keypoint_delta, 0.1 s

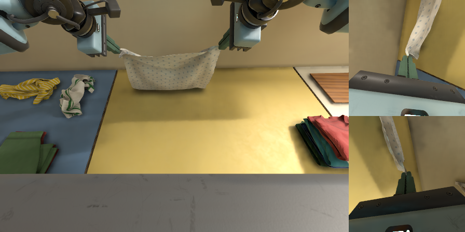R 149 222 396, -13 83 54, 1 -54 84, 2. L -193 246 413, 15 82 56, 0 56 -83, 1. Base. Head 0 58. Camera 516, 0 85 53, 100 0 0

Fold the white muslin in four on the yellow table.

R499512479501503492501510485 L500510481500503493500509486 B500500500
